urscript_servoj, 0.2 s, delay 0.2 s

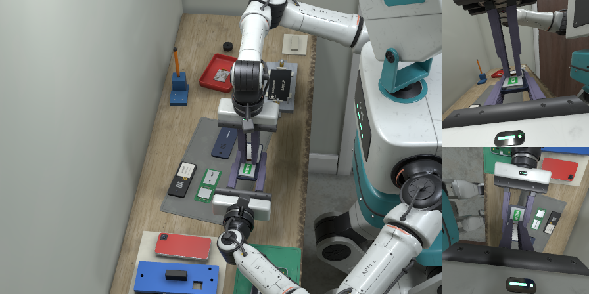R joints 105 12 -83 94 -74 99 4, 395 5 145, 0 0 -100, 99 -17 -1, 13. L joints 68 49 -90 102 -5 46 -108, 389 -21 113, -18 -98 0, -98 18 0, 47. Torso joints 205. Base. Camera 414 1107 1428, 3 -66 -75, -100 0 -4
servoj([1.8311, 0.2127, -1.4457, 1.6401, -1.2962, 1.7259, 0.0675]) # right
rq_move(229) # right
servoj([1.1875, 0.8514, -1.5722, 1.7803, -0.0911, 0.8074, -1.8885]) # left
rq_move(160) # left
set_torso([0.205])
set_base([0.000, 0.000, 0.0000])

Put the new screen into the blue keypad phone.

servoj([1.8440, 0.1919, -1.4600, 1.6405, -1.3066, 1.7441, 0.0739]) # right
rq_move(234) # right
rq_move(181) # left
